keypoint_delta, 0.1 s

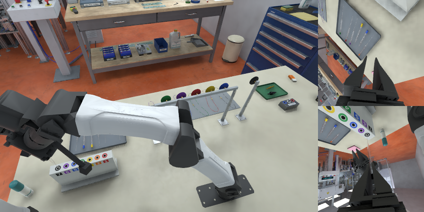R -319 434 235, -70 69 18, -23 2 -97, 6. L -414 542 347, 34 85 41, -67 52 -53, 22. Camera 647, 0 72 70, 100 0 0

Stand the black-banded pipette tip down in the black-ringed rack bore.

R497503501501503495503503504 L500500500
